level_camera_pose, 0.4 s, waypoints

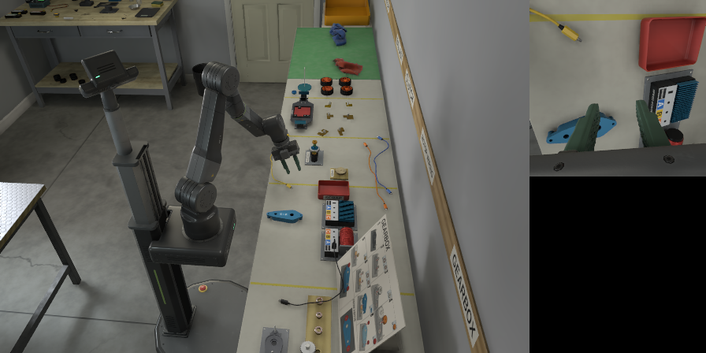R 63 1189 1505, 33 93 -18, 94 -34 -3, 40. Base. Camera 1350, -3 63 78, 100 5 0
R516797626533593482594466497040 B500500500

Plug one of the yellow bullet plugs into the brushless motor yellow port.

R511802636540583461588477541040
